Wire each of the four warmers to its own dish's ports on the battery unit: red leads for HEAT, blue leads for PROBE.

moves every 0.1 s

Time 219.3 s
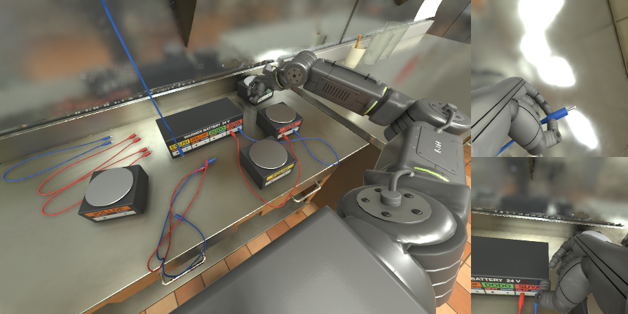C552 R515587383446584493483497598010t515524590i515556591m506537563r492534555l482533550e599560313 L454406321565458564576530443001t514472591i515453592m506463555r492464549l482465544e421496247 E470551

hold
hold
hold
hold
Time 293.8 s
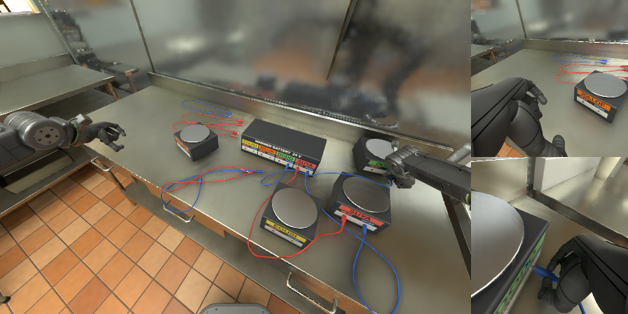C545 R657636351501590543594514468003t513528591i515549592m506538553r492536547l482535543e620565270 L412590356551584520533502406034t513493593i513429594m505463562r492466555l482467550e375551252 E500545

R495500488i500502500
R496500492i500502500m500500501r500500501l500500501
R497501495t501501500m500499504r500498503l500498502
Rm500498506r500499503l500499502
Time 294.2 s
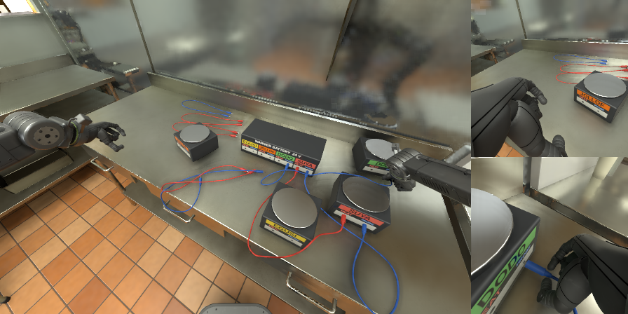C545 R655636348501590543594514468007t513525591i515552592m506538554r492536548l482535543e622564268 L412590356551584520533502406034t513493593i513429594m505463562r492466555l482467550e375551253 E500545

Rm500499506r500498505l500498504
R500499499m499500505r500500503
Ri500500499r500500503l500500502
Rt500502500i500496499m500500502r500500503l501500503
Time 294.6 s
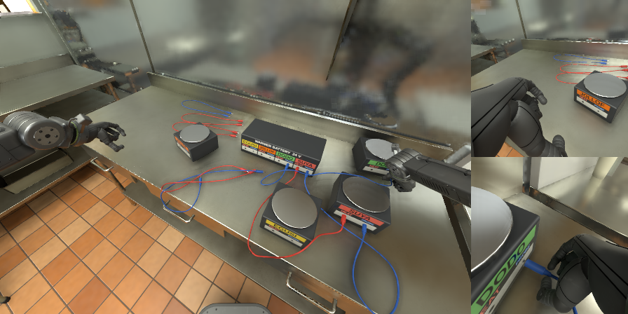C545 R655637348501590543594514468005t514527591i515552592m505536561r492535553l482533548e622564267 L412590356551584520533502406034t513493593i513429594m505463562r492466555l482467550e375551253 E500545

R500500499t500504500i500495500
R500501499r500499502
Rt501504500i501495500
Ri501495500
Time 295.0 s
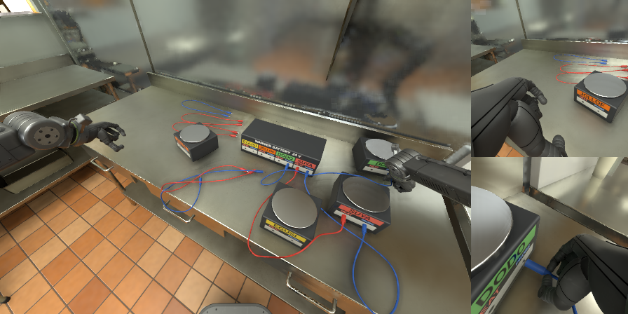C545 R655637348501590543594514468000t514530591i515547592m506536562r492534556l482533550e622564267 L412590356551584520533502406034t513493593i513429594m505463562r492466555l482467550e375551253 E500545

Rt500499499i500499499
Rt501504498i501495497r500500499l500500499
Rt501509495i502491494m500500498r500500497l500500498
Rt501511495i502489494m500500497
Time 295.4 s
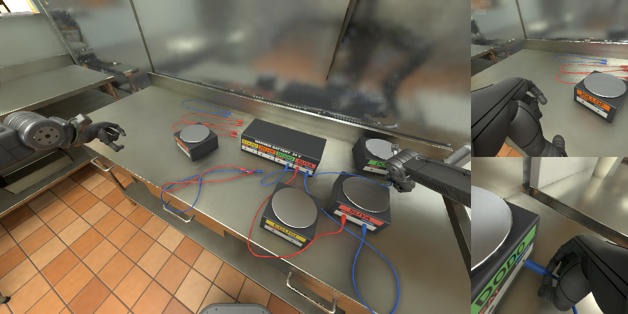C545 R655637348501590543594514468000t515531590i517545592m506536562r492534555l482533549e622564268 L412590356551584520533502406034t513493593i513429594m505463562r492466555l482467550e375551253 E500545

R501499502l501500498
R502498507m500500497r500500498l501500498
R502499509m500500497r500500498
R502499511r500500498l500500498
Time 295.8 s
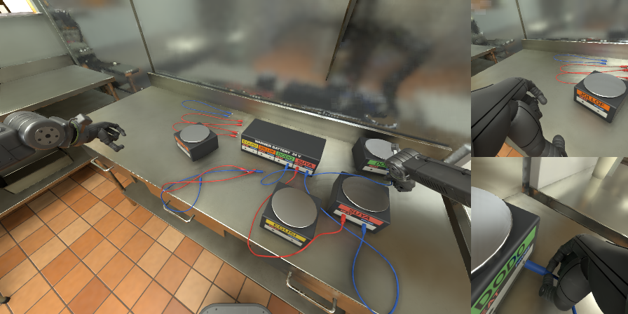C545 R655637349501591542594514468000t514532590i516545592m506536558r492534552l483533547e621565269 L412590356551584520533502406034t513493593i513429594m505463562r492466555l482467550e375551253 E500545

Rm500500497r500500498l500500498
hold
R500499502m500500497r500500498l500500498
R498499497
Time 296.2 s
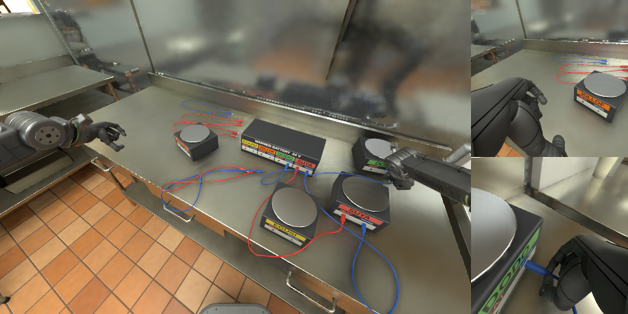C545 R656637350501591542594514467000t514532590i516545591m506536555r492533550l483533545e620565271 L413590356551584520533502406034t513493593i513429594m505463562r492466555l482467550e375551254 E500545

R498499496
Rm500501499r499501499l500501499
hold
hold
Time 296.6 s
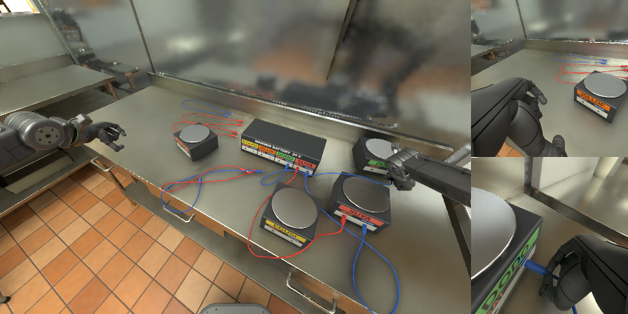C545 R655637349501590543594514468000t514532590i516545592m506537553r492534548l482534543e621565268 L412590356551584520533502406034t513493593i513429594m505463562r492466555l482467550e375551252 E500545

hold
Rm500501500r500501499l500501500
hold
Rt501506496i501494496m500500502r500500501l500500501
Rt500499499i499503499m500500505r500499505l501499504
Rt500493501i499509500m500498507l500499504
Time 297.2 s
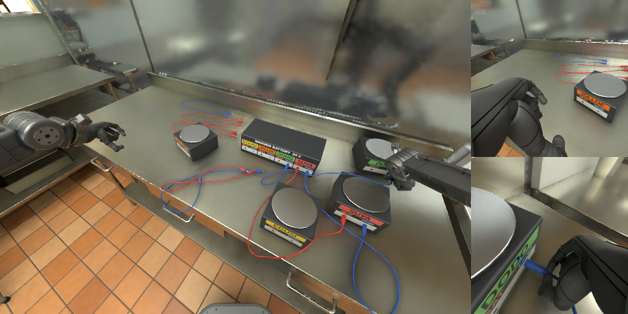C545 R655637349501590543594514468000t515531590i516546592m506538555r491534549l482534544e621565268 L412590356551584520533502406034t513493593i513429594m505463562r492466555l482467550e375551252 E500545

Rt500493501i499509500m500499507l500499505
R500499499i499507500r500500502
Rm500500503r500500502
Ri499500500
